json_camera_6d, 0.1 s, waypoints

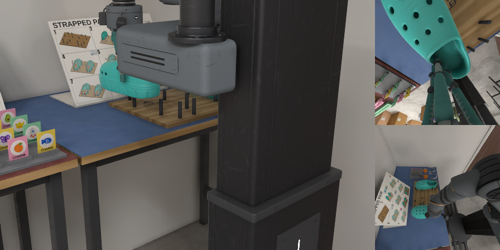R -173 -139 1371, 0 95 30, 71 -22 67, 15. Base. Camera 449, 0 -95 -32
{"arm": {"position": [-0.173, -0.139, 1.371], "rotation": [-0.701, -0.214, 0.681, 0.713, -0.217, 0.666], "gripper": 0.015}, "base": [0.000, 0.000, 0.000]}

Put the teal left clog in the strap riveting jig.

{"arm": {"position": [-0.124, -0.151, 1.403], "rotation": [-0.654, -0.236, 0.718, 0.756, -0.202, 0.623], "gripper": 0.000}, "base": [0.000, 0.000, 0.000]}
